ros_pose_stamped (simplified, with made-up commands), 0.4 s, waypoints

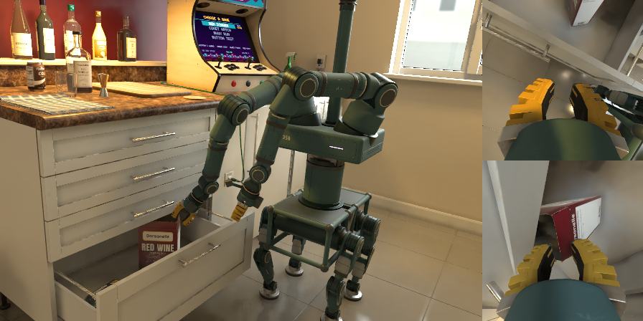R 466 -433 244, 33 -47 -82, -49 65 -58, 28. L 451 -150 343, 9 -37 -93, -95 -30 3, 26. Camera 1549 598 936, -79 -54 -28, -58 81 6
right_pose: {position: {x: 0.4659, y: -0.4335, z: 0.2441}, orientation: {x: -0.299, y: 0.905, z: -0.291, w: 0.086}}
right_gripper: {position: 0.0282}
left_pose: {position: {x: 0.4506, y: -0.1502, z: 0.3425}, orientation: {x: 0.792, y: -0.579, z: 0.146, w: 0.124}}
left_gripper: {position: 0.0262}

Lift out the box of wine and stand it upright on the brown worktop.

right_pose: {position: {x: 0.4721, y: -0.4428, z: 0.2237}, orientation: {x: -0.299, y: 0.905, z: -0.291, w: 0.086}}
right_gripper: {position: 0.0257}
left_gripper: {position: 0.0243}
